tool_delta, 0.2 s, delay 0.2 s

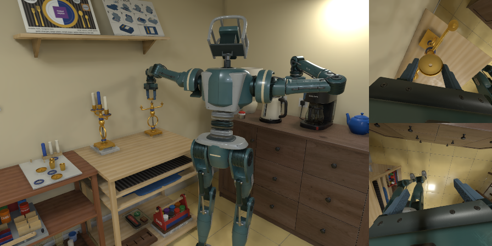R 661 287 1502, 0 100 0, 88 0 -48, 110. L -280 383 2031, 0 100 -1, 87 0 -50, 57. Base. Camera 696, 0 28 96, 100 2 0

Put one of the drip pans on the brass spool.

R500500500 L503500508500500500489 B500500500
